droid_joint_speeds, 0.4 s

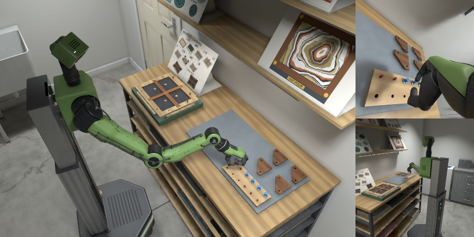R joints 42 24 68 -71 3, 671 -429 100, -1 -27 -96, 95 -30 8, 8, tips 18 30 106, 18 64 108, 6 43 74, -10 40 66. Torso joints 739. Base. Camera 163 -1188 1294, 21 69 -70, 94 -34 -6

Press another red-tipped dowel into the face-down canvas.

[0.00, -0.01, 0.00, 0.00, 0.00, 0.91, 0.000, 0.000, 0.000, 0.000, 0.000, 0.000, 0.000, 0.000, 0.000, 0.000, 0.000, 0.000, 0.000, 0.074, -0.005, -0.312]
